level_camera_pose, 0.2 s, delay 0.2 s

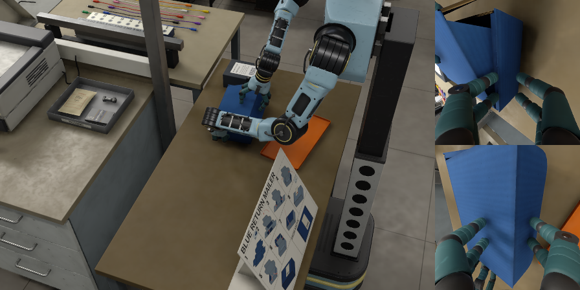R 87 1374 1540, -27 96 8, 92 28 -27, 64, tips 18 -40 131, 19 41 132, -19 40 131, -19 -39 131. L -28 1415 1428, 16 81 56, -23 58 -78, 26, tips 19 21 131, 19 -21 131, -19 -22 131, -19 21 131. Base. Camera 1491, -3 72 69, 100 4 0
R522843635473596508592528473064t500500500i500500500m500500500r500500500 L493854607516581556477558422026t500500500i500500500m500500500r500500500 B500500500

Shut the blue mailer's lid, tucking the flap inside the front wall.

R517840636488599504595513472049i500496499m500497500 L493855607516582555477558422026t500501500i500501500m500501500
